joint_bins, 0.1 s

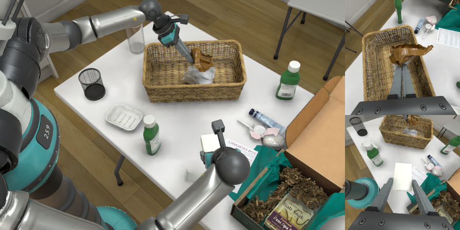R joints 44 12 -40 78 -113 85 -55, 447 62 219, -5 61 -79, 100 8 0, 53. L joints -4 50 17 84 -116 65 -29, 409 479 168, 53 -10 -84, -18 -98 0, 2. Torso joints 337. Camera 352 -402 1029, -1 59 -80, 100 -4 -4

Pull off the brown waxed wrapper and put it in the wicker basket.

128 128 128 128 128 128 128 139 130 123 125 115 129 120 116 16 128
